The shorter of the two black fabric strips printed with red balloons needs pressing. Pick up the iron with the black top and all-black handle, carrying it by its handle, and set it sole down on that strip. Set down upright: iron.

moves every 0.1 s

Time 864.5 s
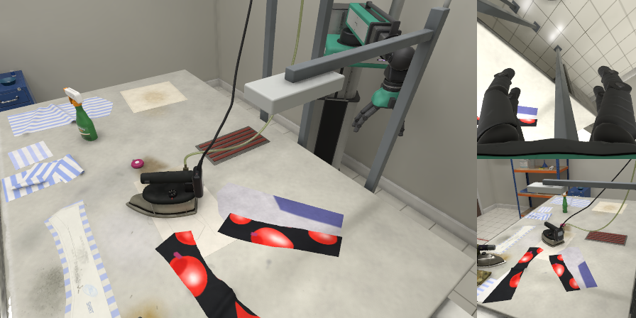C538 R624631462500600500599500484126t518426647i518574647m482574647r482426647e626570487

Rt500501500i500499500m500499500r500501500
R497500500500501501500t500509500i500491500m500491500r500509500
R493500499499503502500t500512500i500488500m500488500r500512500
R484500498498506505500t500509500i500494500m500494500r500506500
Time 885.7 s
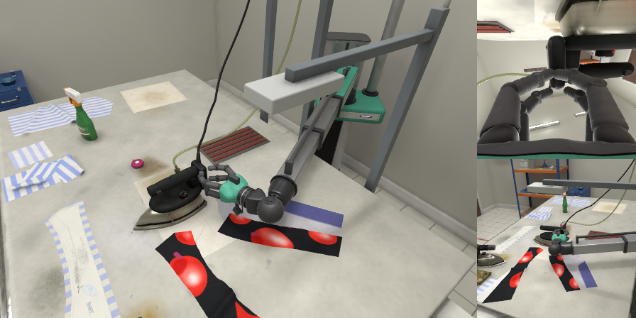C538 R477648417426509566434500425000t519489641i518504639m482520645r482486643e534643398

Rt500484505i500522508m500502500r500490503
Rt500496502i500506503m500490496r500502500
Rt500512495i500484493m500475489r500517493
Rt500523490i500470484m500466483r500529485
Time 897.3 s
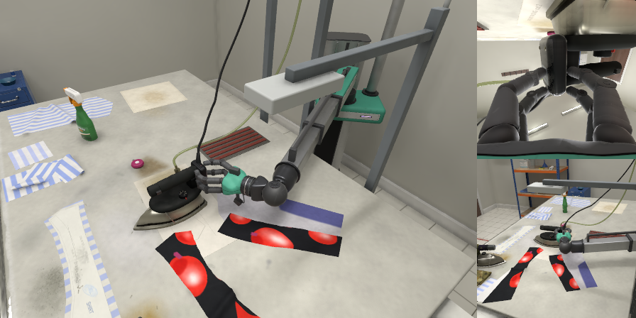C538 R473648420412509547453500412032t518477647i518525647m482524646r482476647e539643413

hold
hold
hold
hold
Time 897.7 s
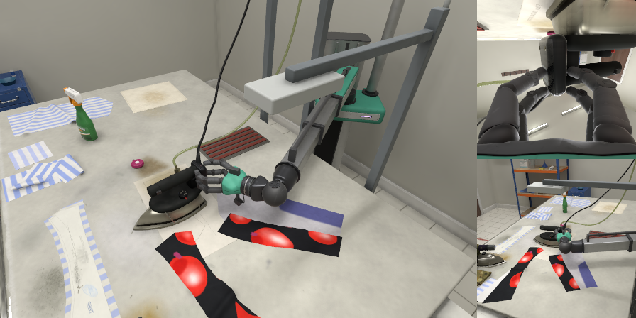C538 R473648420412509547453500412032t518477647i518525647m482524646r482476647e539643413

Rt500502499i500497499
Rt500512496i500482494m500484495r500516495
Rt500522491i500468486m500470487r500530487
Rt500528487i500458479m500461480r500539480
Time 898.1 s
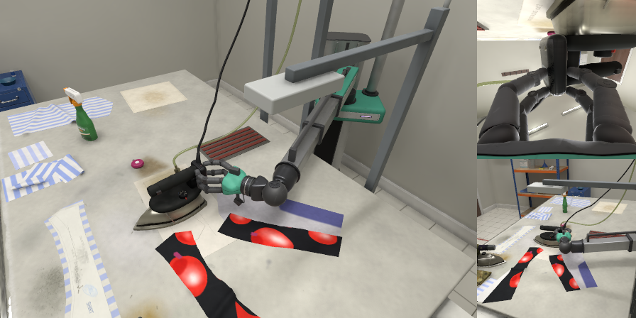C538 R473648420412509547453500412028t518480646i518524646m482522646r482479646e539643413

Rr500537481
Ri500460480m500462480
Rr500535482
hold
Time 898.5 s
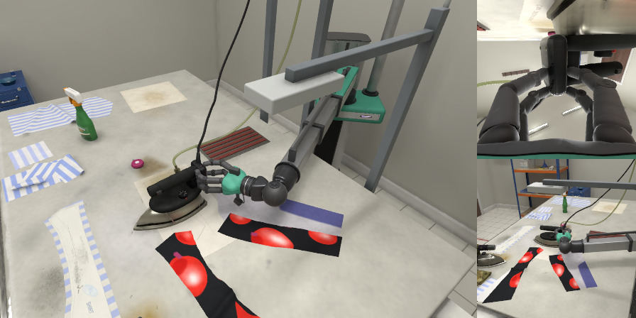C538 R473648420412509548452500412026t518481645i518524646m482522646r482480645e538643413

hold
hold
hold
hold
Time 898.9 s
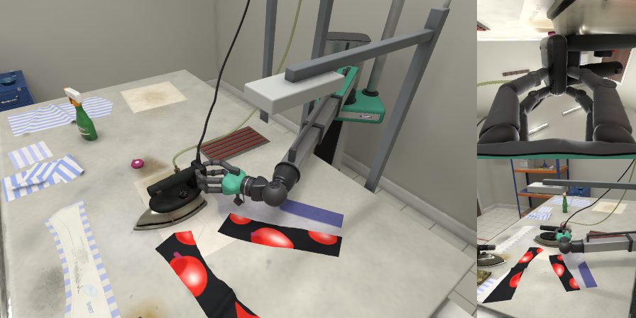C538 R473648420413509548452500412026t518481645i518524646m482522646r482480645e538643413

hold
R500500501
R504500501
R512500499
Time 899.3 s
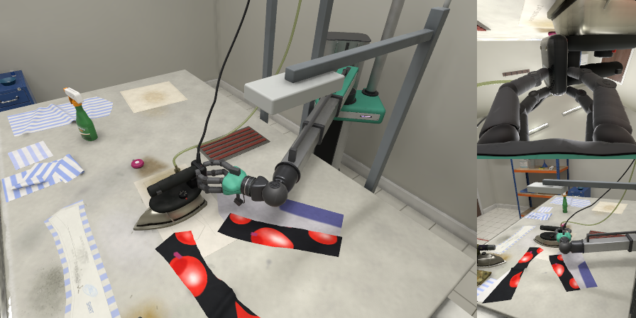C538 R473648420413509548452500412026t518483645i518524647m482523646r482481645e539643413

R525500497t500524489m500461479
R537500493t500523489m500460477r500533483
R542500492
R543500492
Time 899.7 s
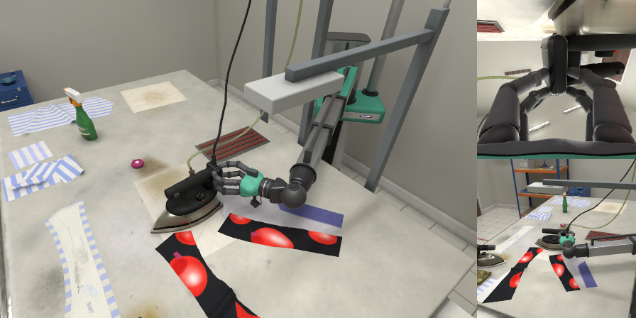C538 R486648418413509548452500412025t518482645i518524647m482523646r482481645e550643412

R537500493
R527500495
R513500497
R505500499
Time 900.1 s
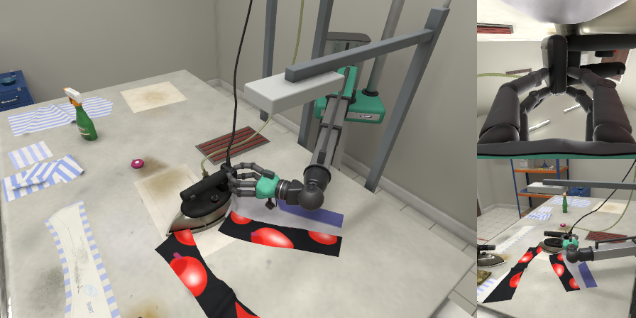C538 R498648417413509548452500412025t518482645i518524646m482523646r482481645e561643410

hold
hold
hold
hold
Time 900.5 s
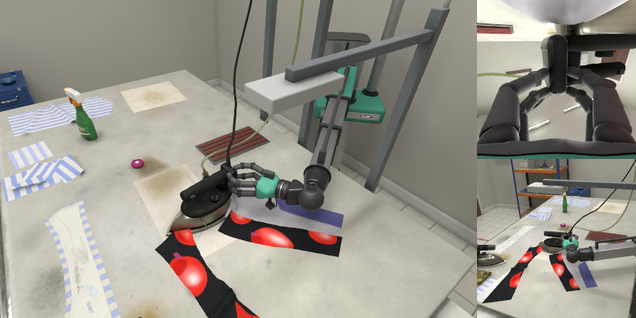C538 R498648417413509548452500412025t518482645i518524646m482523646r482481645e561643410

hold
hold
hold
R504500499500499500500
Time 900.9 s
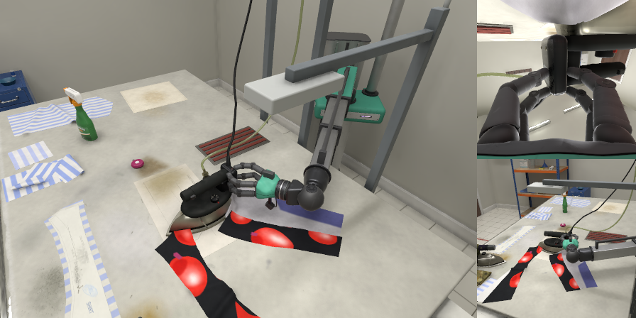C538 R498648417413509548452500412025t518482645i518524647m482523646r482481645e561643410

R507500498500498500500t500522490i500460479m500460477r500533484
R513499498500496500500
R515499497501495500500
R517499497501494500500
